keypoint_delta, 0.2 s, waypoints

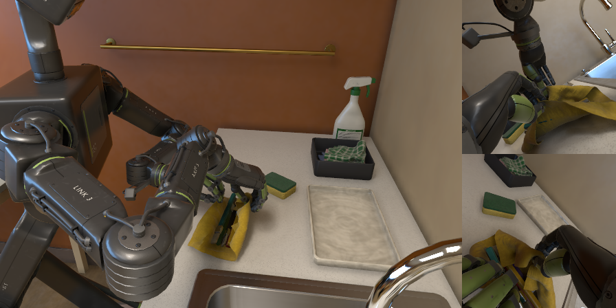R 44 491 696, 8 99 9, 97 -10 24, 0, tips 16 45 122, 22 58 125, 4 55 124, -12 52 122, -27 55 109. L -35 497 713, 76 61 -22, -59 79 17, 0, tips 16 -46 122, 22 -58 125, 4 -54 124, -13 -52 122, -27 -53 109. Base. Camera 1483, 0 46 89, 100 0 0

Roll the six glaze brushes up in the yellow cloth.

R499499499498501501507499503t502517492i498487495m500497498r500500500l500500500 L499499500501500500501500500t501486493i498511495m501503499r500500500l500500500 B500500500
